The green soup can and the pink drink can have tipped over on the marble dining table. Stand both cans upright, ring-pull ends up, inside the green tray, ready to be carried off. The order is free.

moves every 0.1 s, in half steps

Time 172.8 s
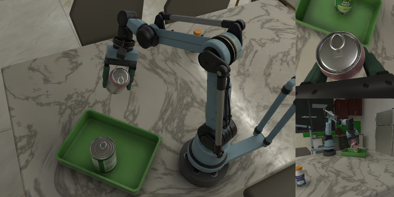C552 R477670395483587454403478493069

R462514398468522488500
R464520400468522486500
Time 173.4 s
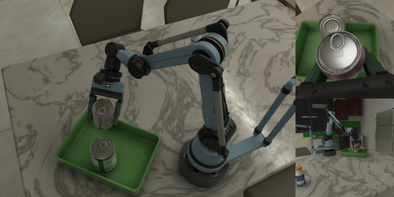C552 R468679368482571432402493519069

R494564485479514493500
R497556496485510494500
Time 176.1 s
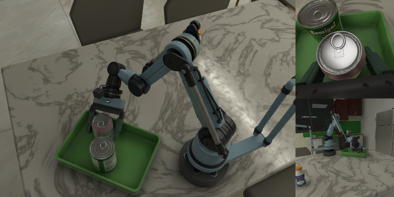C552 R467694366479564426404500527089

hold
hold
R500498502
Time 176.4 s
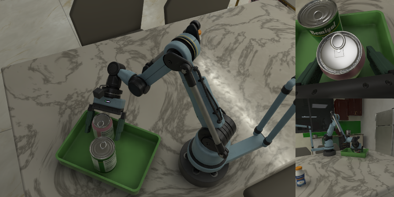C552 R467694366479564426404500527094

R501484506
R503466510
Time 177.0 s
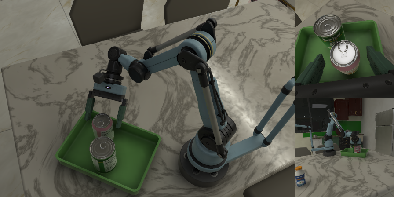C552 R468679370479565427404500527094

R508398529
R508412525
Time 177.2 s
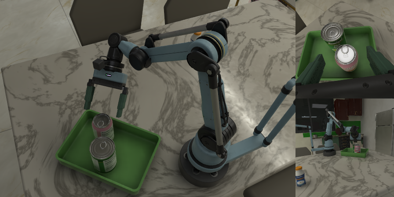C552 R469669373479565427404500527094

R507432519
R504450516
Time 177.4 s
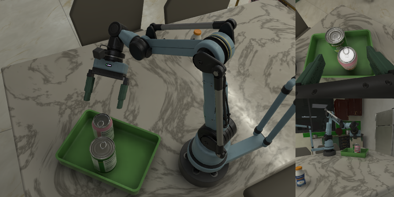C552 R470662376479565427404500527094

R503472508
hold
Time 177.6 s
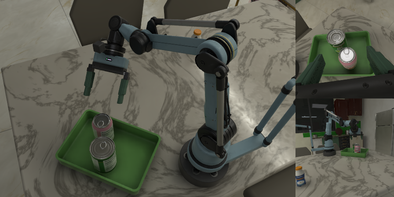C552 R470658377479565427404500527094

hold
hold
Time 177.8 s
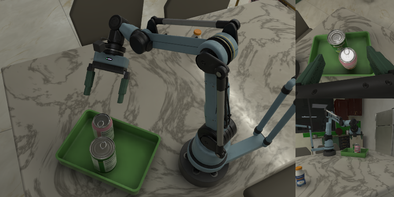C552 R470658377479565426404500527094

hold
hold
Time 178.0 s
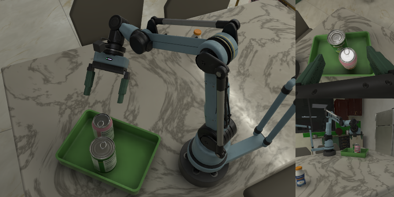C552 R470658377479564426404500527094

hold
hold
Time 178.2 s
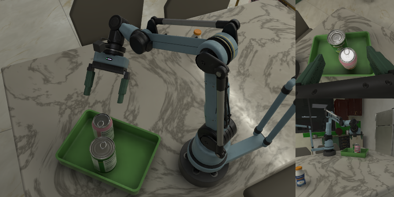C552 R470658377479564426404500527094

hold
hold
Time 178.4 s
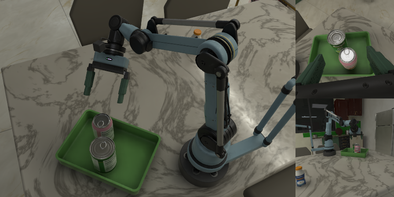C552 R470658377479564426404500527094

done
